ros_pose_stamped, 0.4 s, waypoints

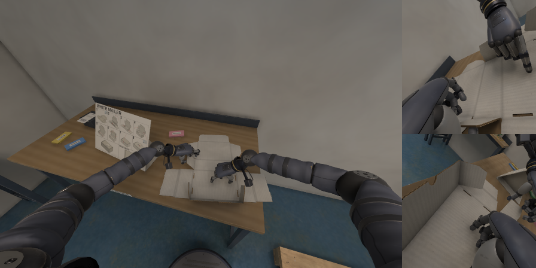R 477 -64 816, 1 -1 -100, -4 100 -1, 52, tips 15 3 124, 15 97 125, 6 44 74, -10 41 65, -21 39 59. L 578 105 852, 16 -27 -95, -47 82 -31, 30, tips 16 -16 107, 16 -78 107, 6 -44 74, -10 -40 66, -22 -39 60. Base. Head 6 43. Camera 126 8 1481, 73 7 -68, 10 -100 0
right_pose: {position: {x: 0.4774, y: -0.0641, z: 0.8160}, orientation: {x: -0.021, y: 1.000, z: -0.004, w: 0.006}}
right_gripper: {position: 0.0522}
right_thumb: {thumb_x: 0.0146, thumb_y: 0.0030, thumb_z: 0.1241}
right_index: {index_x: 0.0149, index_y: 0.0966, index_z: 0.1249}
right_middle: {middle_x: 0.0061, middle_y: 0.0438, middle_z: 0.0736}
right_ring: {ring_x: -0.0096, ring_y: 0.0408, ring_z: 0.0651}
right_little: {little_x: -0.0215, little_y: 0.0391, little_z: 0.0590}
left_pose: {position: {x: 0.5777, y: 0.1050, z: 0.8516}, orientation: {x: -0.255, y: 0.954, z: -0.151, w: 0.042}}
left_gripper: {position: 0.0300}
left_thumb: {thumb_x: 0.0161, thumb_y: -0.0157, thumb_z: 0.1071}
left_index: {index_x: 0.0160, index_y: -0.0777, index_z: 0.1074}
left_middle: {middle_x: 0.0059, middle_y: -0.0436, middle_z: 0.0741}
left_ring: {ring_x: -0.0101, ring_y: -0.0400, ring_z: 0.0659}
left_little: {little_x: -0.0217, little_y: -0.0393, little_z: 0.0598}
base: {forward: 0.0000, left: 0.0000, turn_left: 0.000}
head: {pan: 0.099, tilt: 0.759}

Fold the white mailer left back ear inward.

right_pose: {position: {x: 0.4760, y: -0.0715, z: 0.7919}, orientation: {x: -0.019, y: 0.999, z: -0.029, w: 0.000}}
right_gripper: {position: 0.0524}
right_thumb: {thumb_x: 0.0148, thumb_y: 0.0016, thumb_z: 0.1243}
right_index: {index_x: 0.0150, index_y: 0.0919, index_z: 0.1257}
right_middle: {middle_x: 0.0061, middle_y: 0.0438, middle_z: 0.0737}
right_ring: {ring_x: -0.0096, ring_y: 0.0408, ring_z: 0.0647}
right_little: {little_x: -0.0213, little_y: 0.0391, little_z: 0.0591}
left_pose: {position: {x: 0.5798, y: 0.1044, z: 0.8474}, orientation: {x: -0.256, y: 0.954, z: -0.150, w: 0.039}}
left_gripper: {position: 0.0296}
left_thumb: {thumb_x: 0.0161, thumb_y: -0.0159, thumb_z: 0.1069}
left_index: {index_x: 0.0160, index_y: -0.0778, index_z: 0.1074}
left_middle: {middle_x: 0.0060, middle_y: -0.0436, middle_z: 0.0737}
left_ring: {ring_x: -0.0102, ring_y: -0.0402, ring_z: 0.0658}
left_little: {little_x: -0.0211, little_y: -0.0395, little_z: 0.0595}
